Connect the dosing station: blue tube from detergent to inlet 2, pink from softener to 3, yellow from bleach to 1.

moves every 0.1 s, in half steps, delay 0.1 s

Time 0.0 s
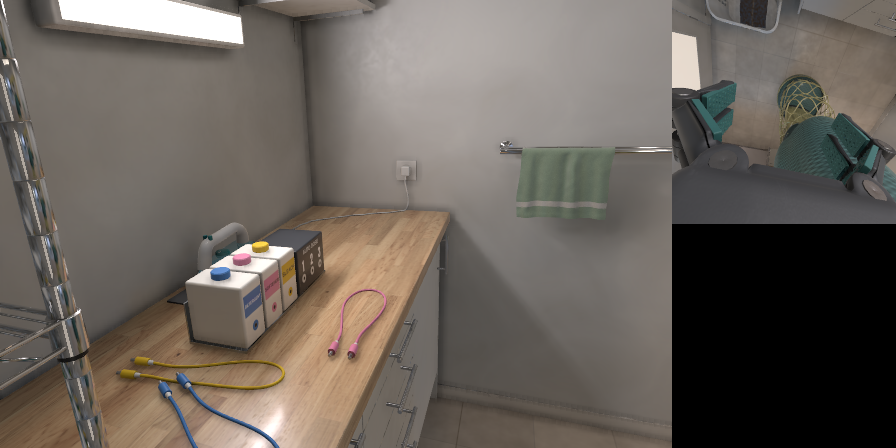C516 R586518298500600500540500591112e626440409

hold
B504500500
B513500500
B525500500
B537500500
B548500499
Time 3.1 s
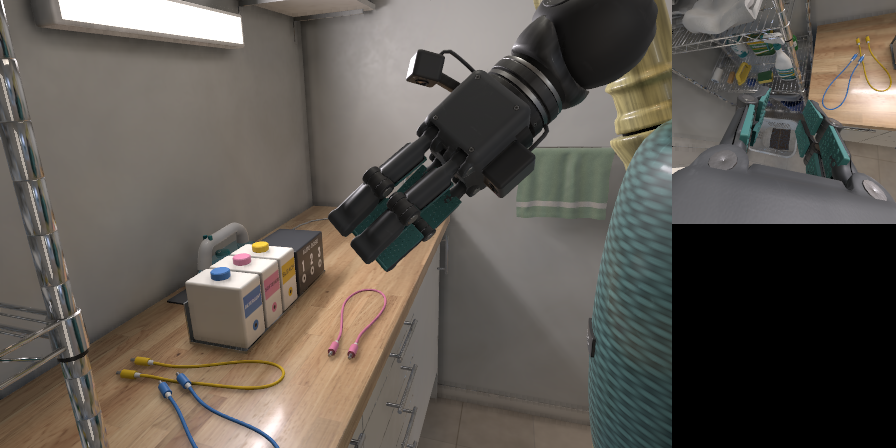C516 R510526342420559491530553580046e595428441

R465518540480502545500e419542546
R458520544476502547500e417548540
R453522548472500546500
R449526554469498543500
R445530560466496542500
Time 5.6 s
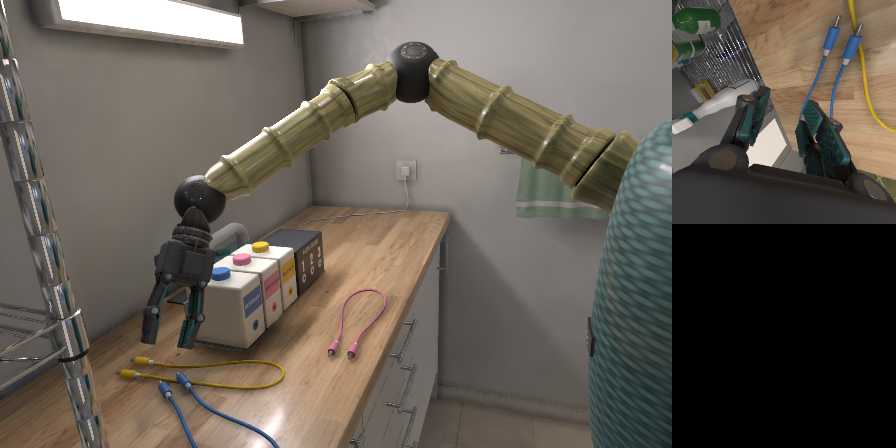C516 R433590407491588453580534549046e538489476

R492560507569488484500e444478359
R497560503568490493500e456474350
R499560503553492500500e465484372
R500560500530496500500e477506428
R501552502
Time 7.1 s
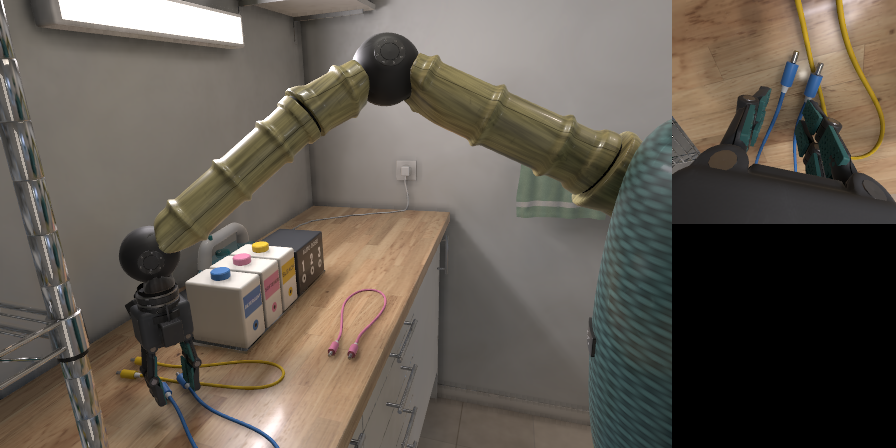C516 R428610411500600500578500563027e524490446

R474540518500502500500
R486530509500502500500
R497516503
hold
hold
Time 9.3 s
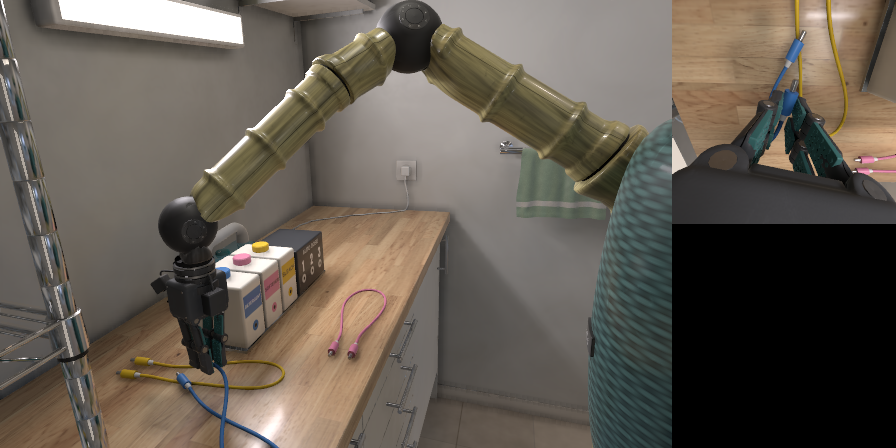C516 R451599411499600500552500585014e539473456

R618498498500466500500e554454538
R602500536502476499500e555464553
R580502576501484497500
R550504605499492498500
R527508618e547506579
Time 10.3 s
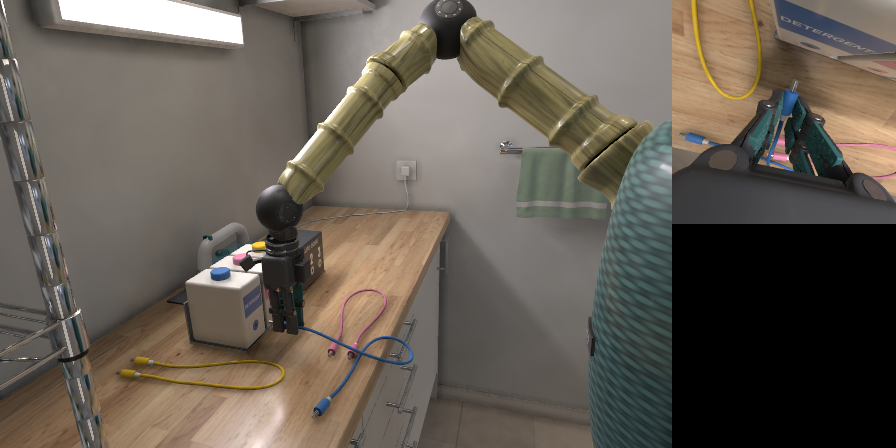C516 R473605448499600500534500594014e558471485

R491508503
hold
hold
hold
hold
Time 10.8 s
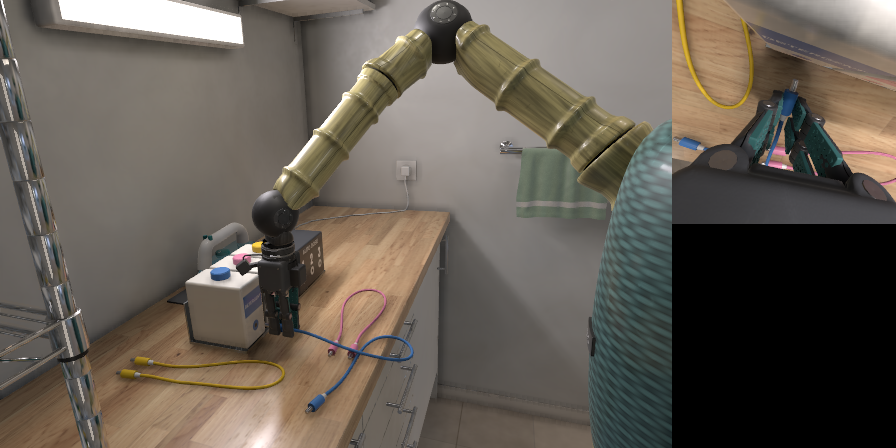C516 R472606449499600501534500594014e557471485

hold
hold
R500500500
R498500501
R486500503
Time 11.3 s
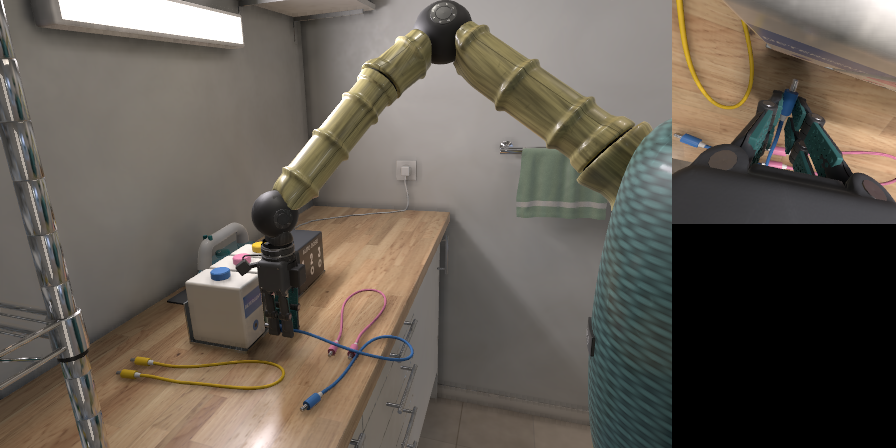C516 R472606449499600501534500594014e557471485

R475500507499500498500
R473502507
R480502505
R489500504
R491498503
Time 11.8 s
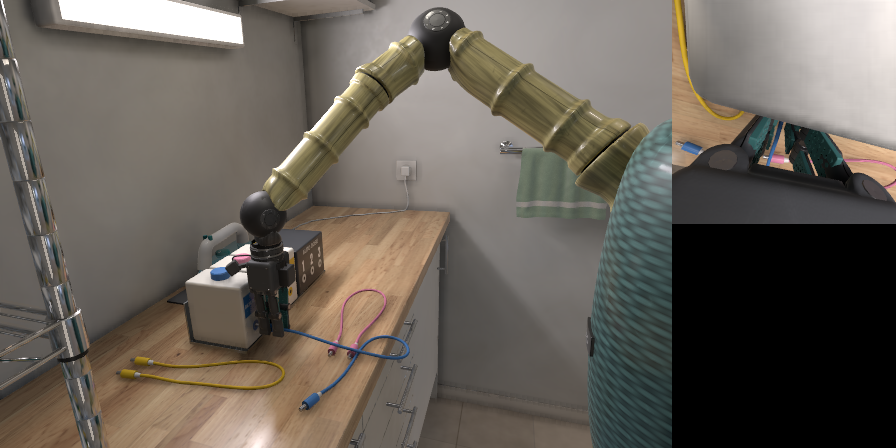C516 R467607450500600500534500594014e554474485

R492498503e498510507
Re500506506
R496498501
hold
hold
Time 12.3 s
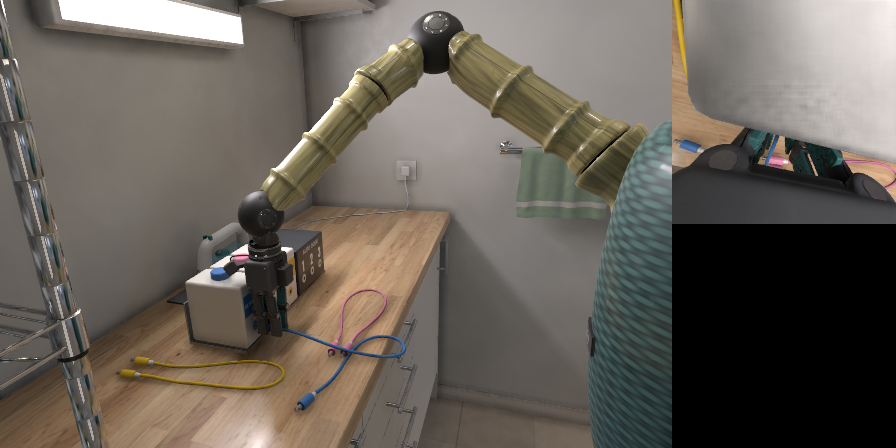C516 R466607450500600500534500594014e554476486

R491498503
R483498506
R479498505
R479498505
R479498507
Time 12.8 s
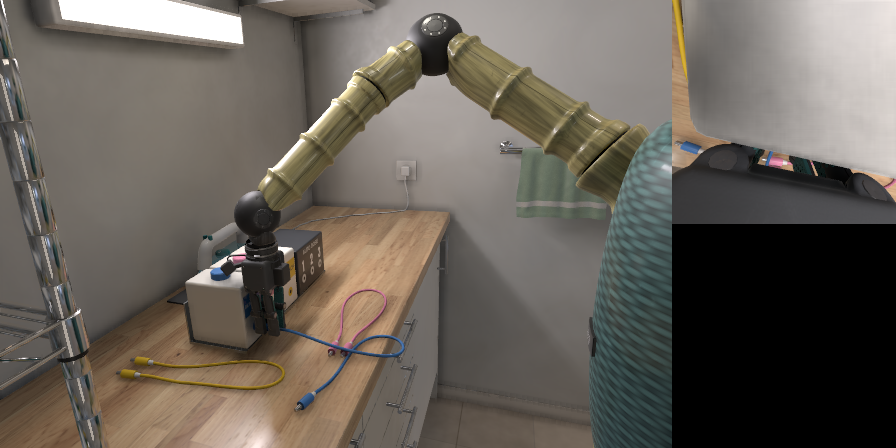C516 R465607451501600500534500594014e552477486

hold
hold
R496500499
R501500497
R503500497
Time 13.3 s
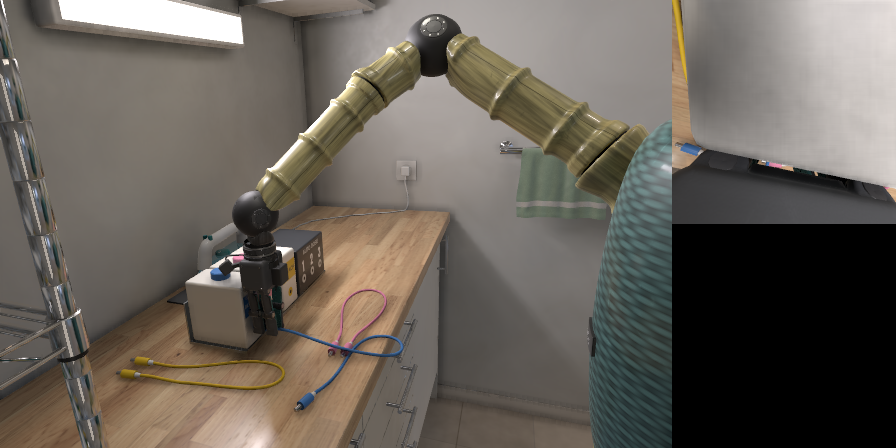C516 R464607451500600500534500594014e552477485

hold
hold
R500498500
hold
hold
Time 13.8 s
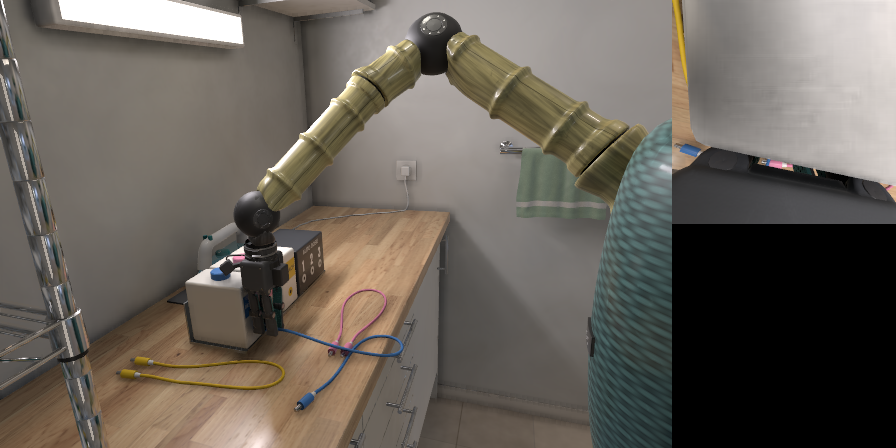C516 R464607451500600500534500594014e553476485

hold
R501500497500500500516
hold
hold
R500498500
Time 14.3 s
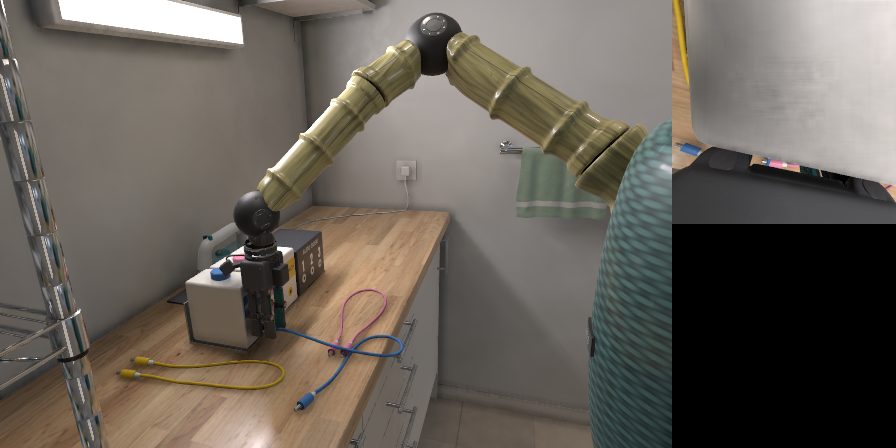C516 R464607451500600500534500594031e553476485

hold
R500500500
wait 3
R506482498
R513464493
R534454477500490500500
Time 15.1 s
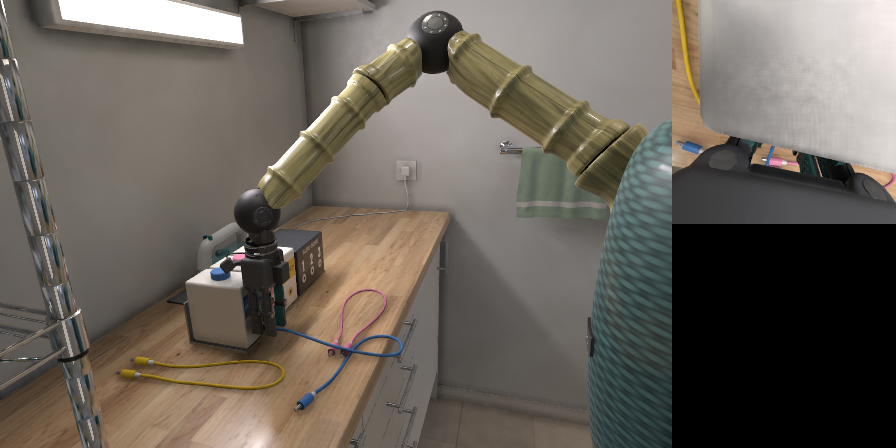C516 R465604451500600500534500594031e555474485

R554458460500476500500e538466506
R555474440500454500500e529480509
R548488426500434500500e511496507
R537496419500424500500e498506505
R532498417499422498500e489512504
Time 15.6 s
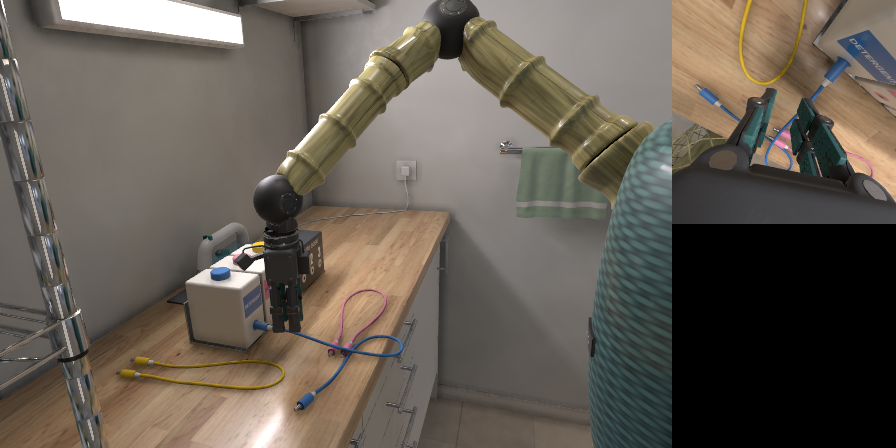C516 R478597434499600500488500599031e560469486

R535500418499422498500e484516502
R535504420499420498500e481518500
R530514422500424500500e475524496
R528524429498432501500
R520538448497452499500
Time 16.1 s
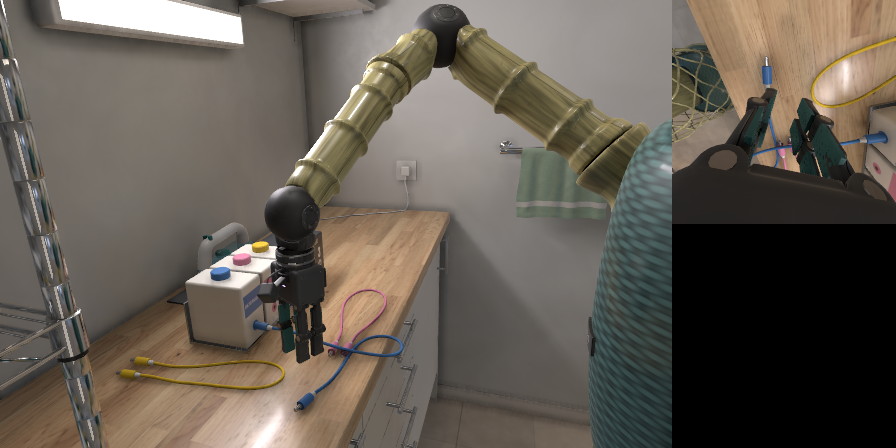C516 R486600414500600500426500567031e554474485

R510544473500474500500
R505536490500490500500
R501516497
hold
hold
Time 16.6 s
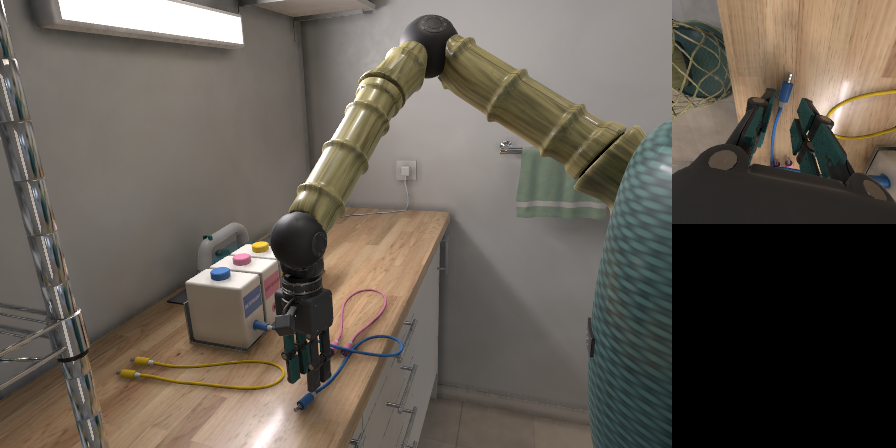C516 R488607410500600500419500558031e550478483

R500500500
hold
R502504499
R504518499500496500500
R504534499500494500500e484522503
R502544499
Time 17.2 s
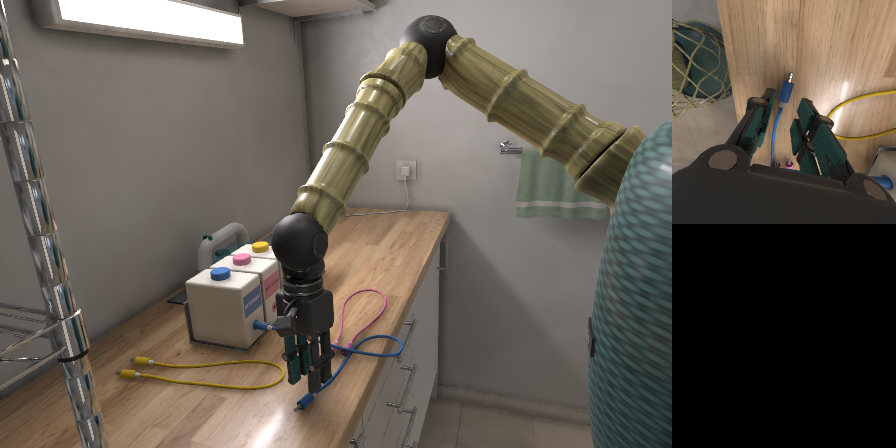C516 R488610410500600500418500557031e548480483

R500542500500498500500
R502524499
R501506497
hold
hold
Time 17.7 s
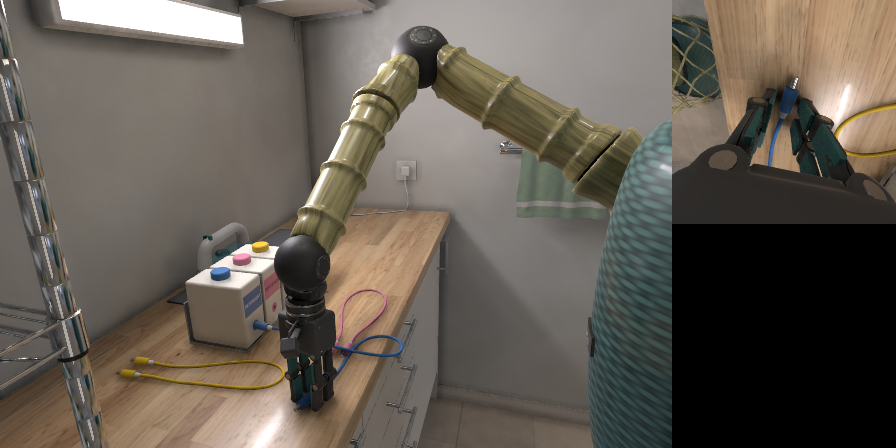C516 R488616410500600500417500556031e545482482

R500500500500500500470
hold
hold
hold
hold
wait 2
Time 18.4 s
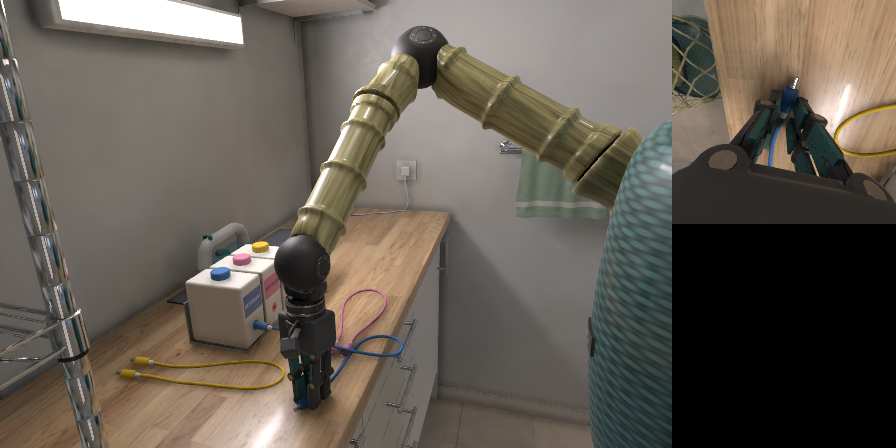C516 R488617410500600500417500556014e545482482

hold
hold
hold
R499480498
R500458500
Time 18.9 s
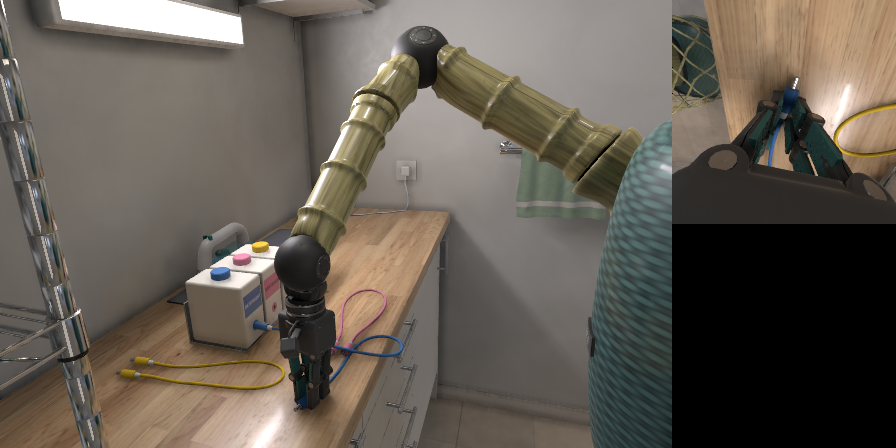C516 R488616410500600500417500556014e546482482

R498430507500504500500e536472519
R495412517500510500500e547466526
R488406538500522500500e555462529
R480410558500532500500
R479424578499540498500
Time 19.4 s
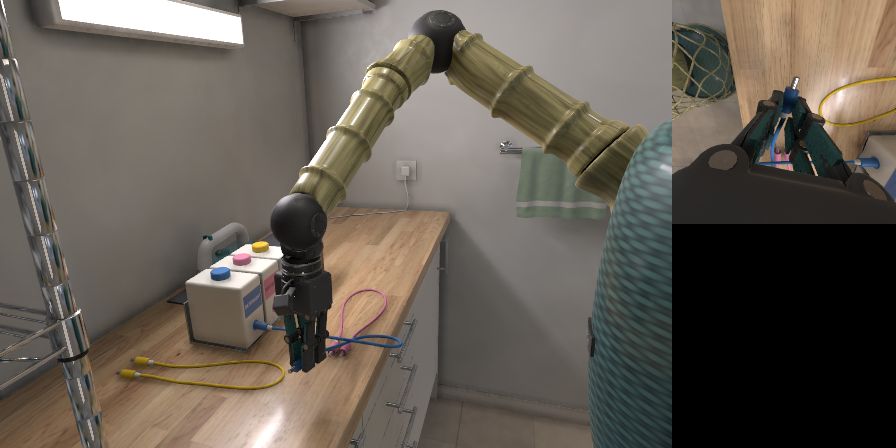C516 R486596416499600500424499565014e559472489

R479436590499544498500
R484450599500544500500e558484537
R492460605502544499500e558488537
R498468607502542499500e556490538
R501476612503540501500e555492536
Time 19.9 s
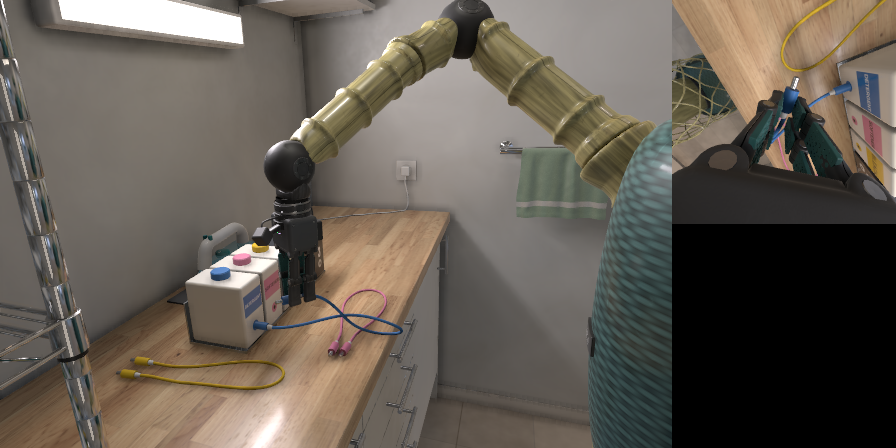C516 R483581441500600499455501589014e575468499

R508488612503538501500e555498536
R514496612500536500500e553502536
R518502612500536500500e551504535
R522512611502534499500e548508534
R526520610502534499500e546514533
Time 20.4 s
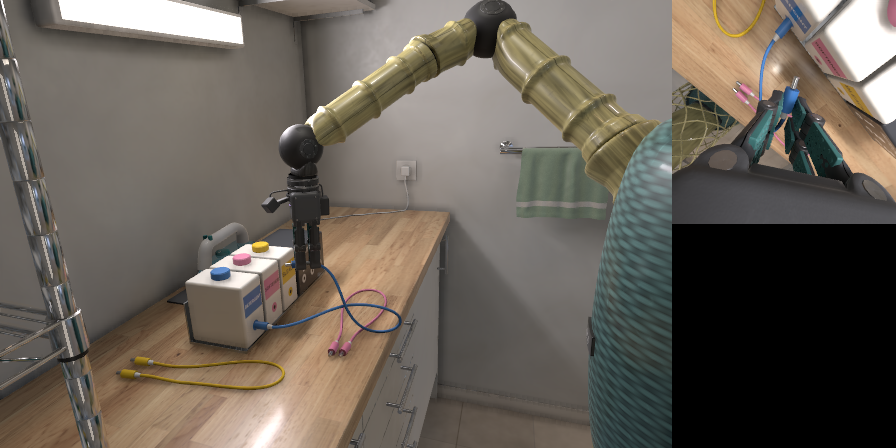C516 R486579472499600499489501599014e589469509

R529526606502532499500e544514533
R535534604502530499500e544516533
R539540603503530501500e541518532
R538544597503528501500e539522531
R537550593502526499500e532524529
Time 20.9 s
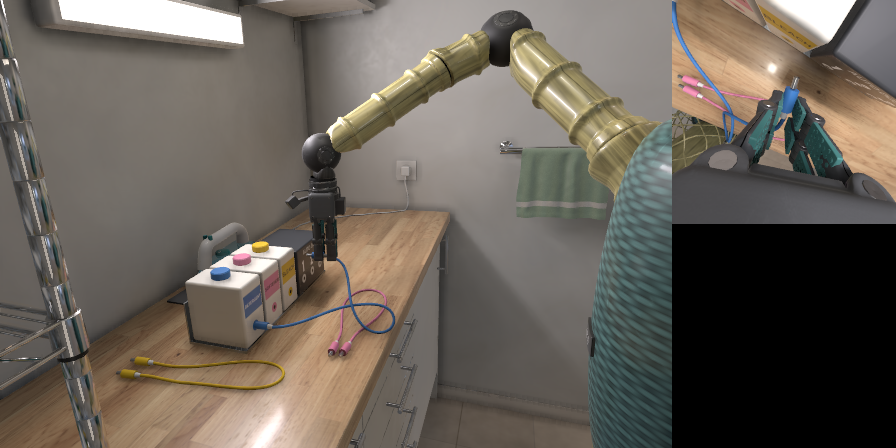C516 R495588500498600499518501598014e601475519

R523562583502524499500e511532526
R504570571502518499500
R484564546502510499500
R472546523
R481524507
